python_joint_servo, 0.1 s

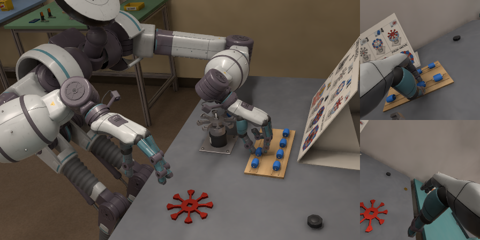R joints 65 85 -11 135 52 -77 55, 641 -417 201, 31 -12 -94, 94 -14 32, 119, tips 21 -14 152, 30 130 154, 6 130 155. L joints 110 32 -78 115 33 -94 90, 766 -5 32, 18 -7 -98, -96 -22 -16, 5, tips 22 -39 153, 24 -75 155, 9 -54 89. Torso joints 286. Camera 1196 -1034 815, -49 71 -50, 85 50 -13
right.servo_j([1.137, 1.480, -0.192, 2.358, 0.904, -1.336, 0.958])
right.gripper.move(0.119)
right.move_thumb(0.021, -0.014, 0.152)
right.move_index(0.030, 0.130, 0.154)
right.move_middle(0.006, 0.130, 0.155)
left.servo_j([1.926, 0.555, -1.359, 2.011, 0.577, -1.640, 1.572])
left.gripper.move(0.005)
left.move_thumb(0.022, -0.039, 0.153)
left.move_index(0.024, -0.075, 0.155)
left.move_middle(0.009, -0.054, 0.089)
torso.move(0.286)

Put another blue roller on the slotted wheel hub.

right.servo_j([1.135, 1.483, -0.191, 2.359, 0.905, -1.333, 0.959])
left.servo_j([1.955, 0.556, -1.354, 2.018, 0.608, -1.653, 1.571])
left.gripper.move(0.000)
left.move_thumb(0.022, -0.048, 0.151)
left.move_index(0.025, -0.066, 0.152)
left.move_middle(0.009, -0.054, 0.085)
